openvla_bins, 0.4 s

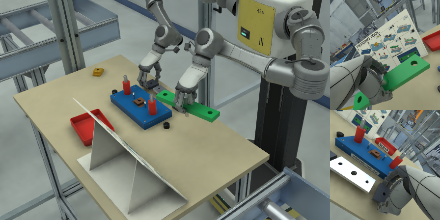R -64 -127 1796, 5 80 59, -80 39 -46, 48, tips 13 18 134, 26 82 135, 7 82 135, -11 47 60. L 77 -18 1349, 6 81 59, 63 -49 61, 41, tips 14 -21 134, 26 -78 135, 7 -79 135, -11 -47 60. Base. Camera 986, -5 -80 -59

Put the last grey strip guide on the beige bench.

129 134 133 128 128 128 82 128 128 128 128 128 128 128 128 128 128 128 128 128 128 128 128 128 128 65 128 128 128 128 128 128 128 128 128 128 128 128 128 128 128
